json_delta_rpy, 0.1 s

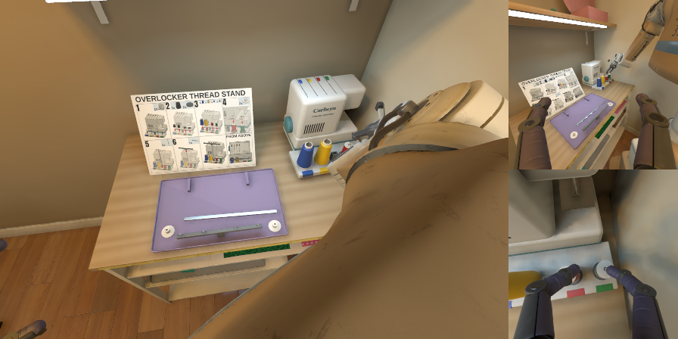R 175 -793 128, 36 -39 -84, -73 -69 1, 40, tips 0 -28 146, 0 28 147. L 346 110 392, 1 -99 -14, -100 -1 -2, 126, tips 0 75 146, 0 -74 147. Base. Head -48 52. Camera 64 -58 724, 41 -46 -79, -74 -67 0

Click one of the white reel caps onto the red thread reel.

{"right": {"position": {"x": 12.7, "y": 17.4, "z": 8.8}, "rotation": {"roll": 0.2, "pitch": 0.4, "yaw": 0.5}, "grip": 0.26}}
